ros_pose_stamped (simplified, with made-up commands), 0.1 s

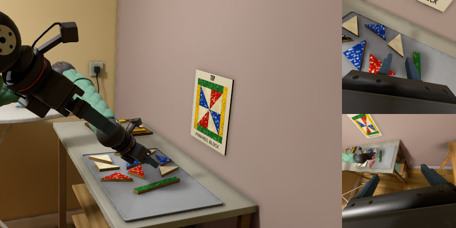R 466 -569 371, 74 32 -60, 31 -94 -12, 110. L 807 -84 63, 76 19 -62, 24 -97 0, 35. Base. Camera 311 -1188 540, 44 87 -24, 90 -44 7
right_pose: {position: {x: 0.4658, y: -0.5686, z: 0.3715}, orientation: {x: -0.886, y: -0.115, z: -0.432, w: 0.122}}
right_gripper: {position: 0.1100}
left_pose: {position: {x: 0.8070, y: -0.0843, z: 0.0625}, orientation: {x: -0.892, y: -0.110, z: -0.435, w: 0.054}}
left_gripper: {position: 0.0354}
base: {forward: 0.0000, left: 0.0000, turn_left: 0.000}

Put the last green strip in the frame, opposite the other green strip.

right_pose: {position: {x: 0.4659, y: -0.5686, z: 0.3716}, orientation: {x: -0.886, y: -0.115, z: -0.432, w: 0.122}}
left_pose: {position: {x: 0.8036, y: -0.1293, z: 0.0575}, orientation: {x: -0.892, y: -0.114, z: -0.435, w: 0.056}}
